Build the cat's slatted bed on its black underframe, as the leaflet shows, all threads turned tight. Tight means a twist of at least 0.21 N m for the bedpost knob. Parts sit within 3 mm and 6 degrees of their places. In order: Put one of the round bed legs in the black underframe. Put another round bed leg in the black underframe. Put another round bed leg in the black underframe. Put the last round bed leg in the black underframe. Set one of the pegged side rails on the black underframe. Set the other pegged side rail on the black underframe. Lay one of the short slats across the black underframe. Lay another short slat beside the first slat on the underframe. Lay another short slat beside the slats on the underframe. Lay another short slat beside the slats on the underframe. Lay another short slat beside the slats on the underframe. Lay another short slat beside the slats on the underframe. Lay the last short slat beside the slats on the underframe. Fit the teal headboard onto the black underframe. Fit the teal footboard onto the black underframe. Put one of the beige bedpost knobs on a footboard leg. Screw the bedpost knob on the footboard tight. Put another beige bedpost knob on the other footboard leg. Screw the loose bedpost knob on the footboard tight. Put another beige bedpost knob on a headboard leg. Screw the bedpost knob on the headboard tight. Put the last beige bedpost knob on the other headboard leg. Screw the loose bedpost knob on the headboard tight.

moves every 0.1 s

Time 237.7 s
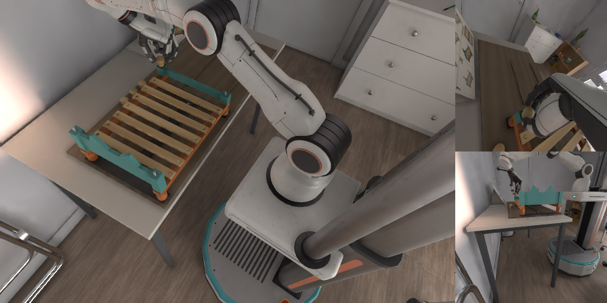C558 R449670460499600500595501530032t521540677i534591678m508593678r486558585l469558576e499585383

R501499500500493500500i500502500m500501500r500500503l500499502
R501499499500485500500r500498504l500500504
R501498498500474500500r500498504l501498507
R501498499501465500500r500500503
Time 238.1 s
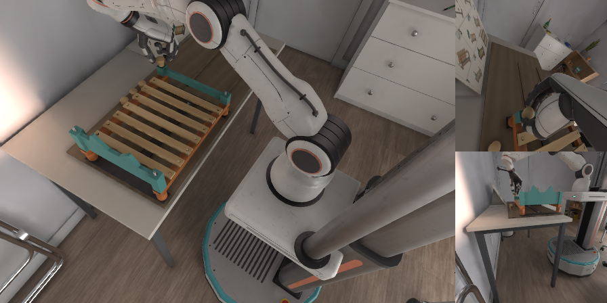C558 R449671461500600499587501550034t521538676i534593678m508594678r486556589l469557580e502577380

R500498499501460501500r500500503l501498504
R500498498501458501500
R501498498501455501500r500501502
R501498498501455501500r500501502
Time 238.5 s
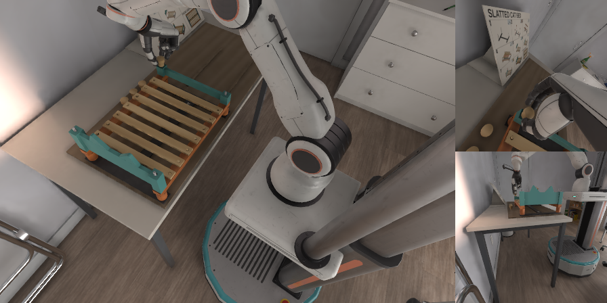C558 R449671460500600499540501591034t521538676i534593678m508594678r486556592l470555584e513559372

R501498498501455501500t500504500i500497500m501496500r500501502
R501498498501455501500
R501498499501461502500i500497500m500496500
R501498500501472502500t500503500i500497500m500495500
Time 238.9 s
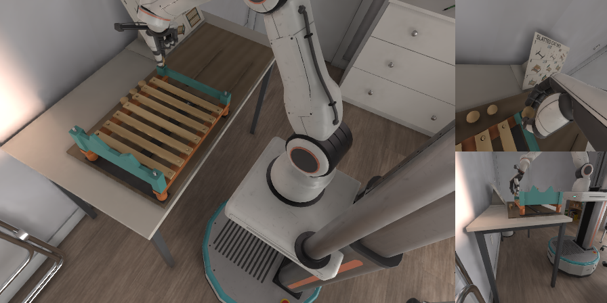C558 R449671460501600499477501597028t522542676i534590678m509591678r486557594l470555584e524550369

R501498500500486502500t500498500i500497500m500501500
R501498500500503501500i500496500m500501500
R501499500500518501500i500496500
R500499499500531500500t500505499i499500499m500496499r500500499
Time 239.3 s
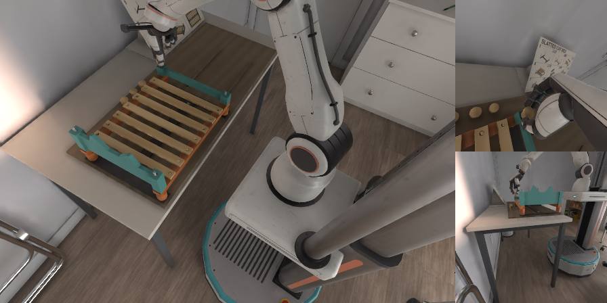C558 R449670460500600499477501597028t522540676i534587678m509591678r486557594l470555584e525550369

R501499500500539500500t501511498i499498499m500494498r500500496l500501497
R501500500500543499500t501514497i499496498m500492497l501501496
R501500500500545499500i499495499r500500496
R501500501499545499500m499494498r500500496l501501496
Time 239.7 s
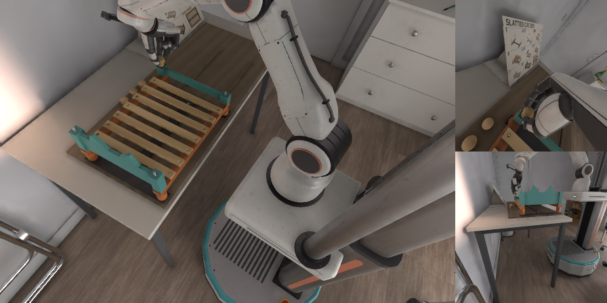C558 R449670460499600500537501593024t521543676i534587677m509589677r486557590l470556581e514557371

R501499501499544499500r500500496
R501500501499542498500r500501496l500501497
R501500501499541498500t501512497m500495498l500500498
R501500500499534499500t501505499i500498499m500498499r500500499l500500499
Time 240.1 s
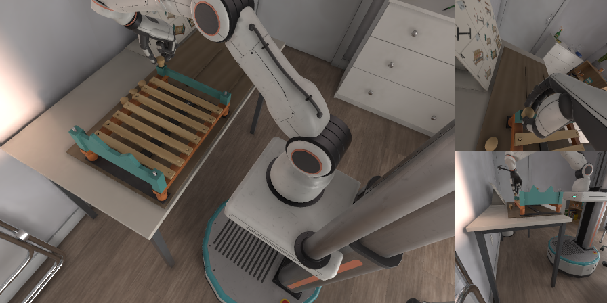C558 R449670460500600500585500553024t521542676i533587677m508588677r486557585l470557577e503575379

R501500500499525500500t501500500i500501500m501500500r500499502l500500502
R501500500499509500500t501499500m500501500
R501500500499492500500t501498500i500502500m500501500
R501499499500477500500t500498500i500503500m500502500l501500500
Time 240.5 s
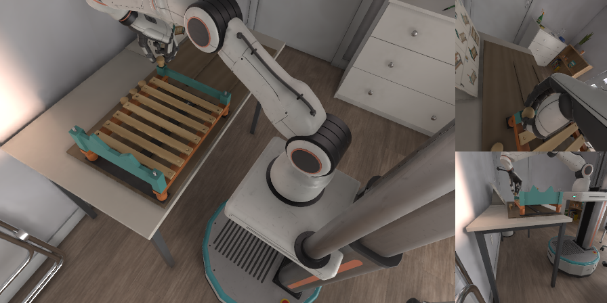C558 R449670461500600499592501539028t521541676i533588677m509590678r486556587l469557579e500581382

R501499499501467500500t500498500m500502500
R501498498501461500500t500498500
R500498498501458501500t500499500
R500498498501457501500i500502500m500501500r500500502l500499501
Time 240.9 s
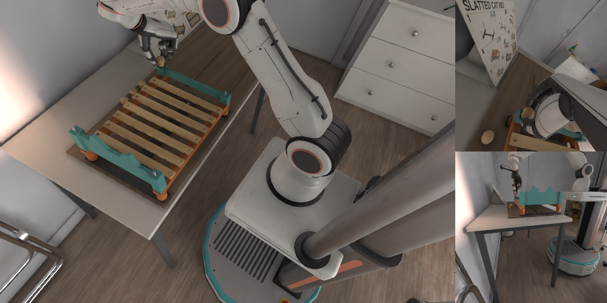C558 R449670460500600499558501582032t521538676i533591677m509592678r486556587l470557578e509564374

R501498498501455501500t500501500m500502500r500500503l500499503
R501498498501455501500t500504500i500497500m500495500r499501507l500498506
R502499499500455501500t500505500i500497500m500495500r499501505l500499505
R502499499500459501500t500504500m500495500
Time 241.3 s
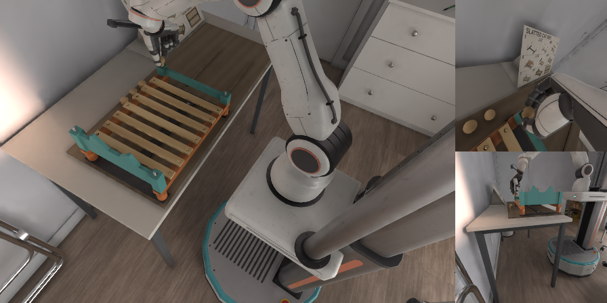C558 R449671460501600499493501600027t521541676i533590677m509590678r486557593l470555584e522552369

R501498499501470502500t500499501i500497501m500501500
R501498499501484502500t500501499i500501500m500499499
R501498500500500501500t500506498i500499499m500496498r500500498l501500498
R501498500500514501500t501512497i499496498m500493498r500500496l501501496
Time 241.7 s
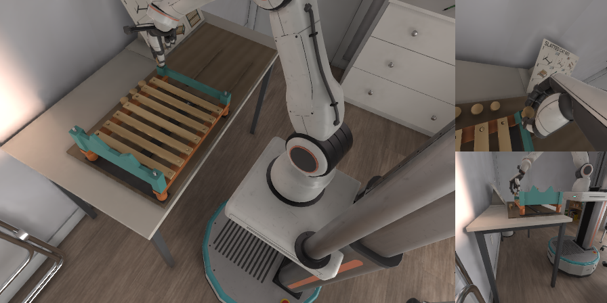C558 R449671460501600499467501595027t521542676i534590678m509589678r486557593l470555584e526549369

R500499500500528501500t501513497i499494499m500493498r500500496
R500499500500538500500i499495499r500500496l501501496
R500499501500543499500m500493497r500500496l501501497
R500499501500545499500t502513497r500501496l501501497
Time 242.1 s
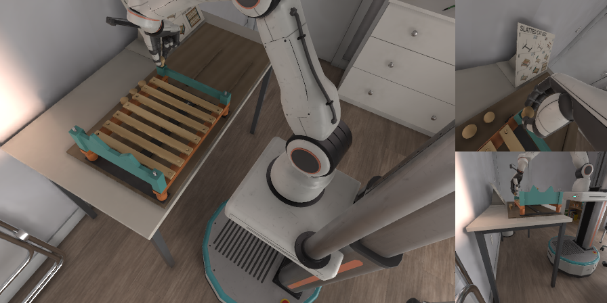C558 R449671460499600499518501598024t521543676i533588677m509588678r486557588l470557579e518554370

R500499501500545499500r500501496l500501497
R501499501499546499500
R501499501499543499500r500501496l500501497
R501499501499541499500
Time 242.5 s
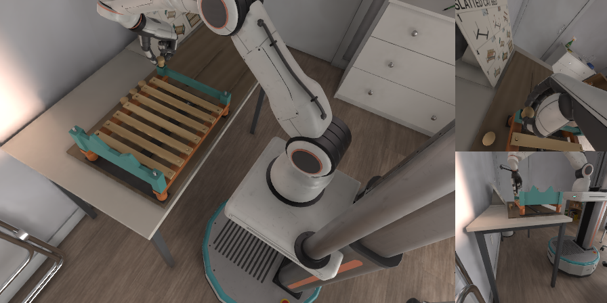C558 R449670460499600500574501567024t521543676i533588677m509588678r486558583l469558575e506569376

R501499501499536499500t501507499i500498500m500497499r500500499l500500499
R501499501499526499500t500499500i500500501m500499500r500499502l500499502
Ri500501500m500501500
R501500500500496500500t501498500i500502500m500501500
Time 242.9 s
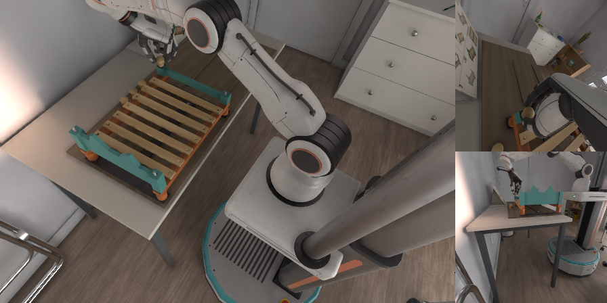C558 R449670461500600500594500534027t520541677i533588678m509589678r486557584l469558576e499583382

R501499500500480500500t501498500i500503500m500502500
R501498499500468500500t500498500i500503500m500502500
R501498498500462501500
R500498498501458501500
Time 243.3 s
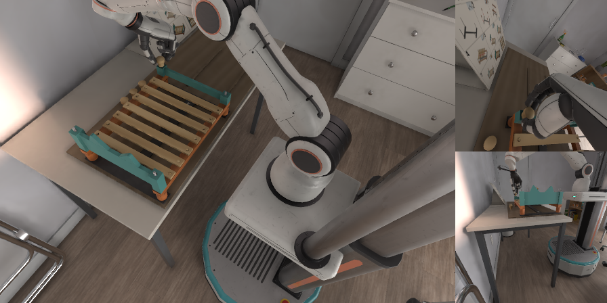C558 R449671461500600499572501569032t521539677i533591678m509592678r486557584l469558576e506569376

R500499498501456501500i500501500m500502500r500500503l500500502
R501499498501455501500i500501500r500500504l501498503
R502498498501455501500t501505500i500498500m500496500r500500509l501498508
R501498498501455501500t501506500i500496500m500494500
